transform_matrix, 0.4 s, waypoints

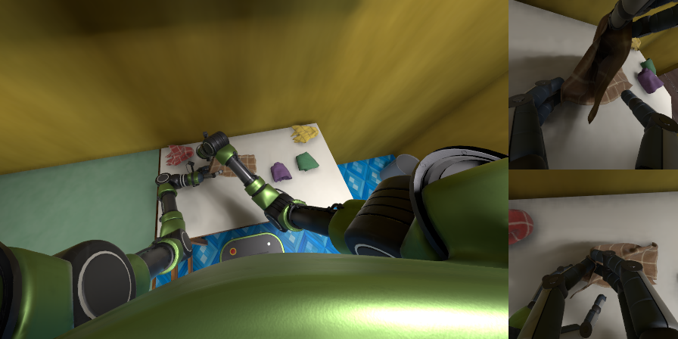R 584 96 127, 43 -13 -89, -2 -99 14, 0, tips 0 -6 146, 12 5 147, -12 4 148. L 533 119 49, 45 -77 -46, -57 -64 52, 82, tips 0 50 145, 12 -49 147, -12 -49 147. Base. Head -11 63. Camera 96 -11 853, 44 -9 -89, -19 -98 0
right matrix: 0.902 -0.024 0.431 0.584 0.038 -0.990 -0.135 0.096 0.430 0.138 -0.892 0.127; gripper: 0.000; thumb: 0.000 -0.006 0.146; index: 0.012 0.005 0.147; middle: -0.012 0.004 0.148
left matrix: 0.689 -0.568 0.451 0.533 -0.026 -0.641 -0.767 0.119 0.725 0.516 -0.456 0.049; gripper: 0.082; thumb: 0.000 0.050 0.145; index: 0.012 -0.049 0.147; middle: -0.012 -0.049 0.147
base: 0.000 0.000 0.000
head: -0.192 1.098

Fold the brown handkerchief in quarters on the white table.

right matrix: 0.902 -0.024 0.432 0.584 0.038 -0.990 -0.135 0.096 0.431 0.138 -0.892 0.127; thumb: 0.000 0.008 0.140; index: 0.012 -0.006 0.143; middle: -0.012 -0.007 0.143
left matrix: 0.687 -0.569 0.452 0.526 -0.022 -0.638 -0.770 0.117 0.727 0.519 -0.451 0.053; gripper: 0.066; thumb: 0.000 0.042 0.145; index: 0.012 -0.041 0.147; middle: -0.012 -0.041 0.147
head: -0.193 1.098
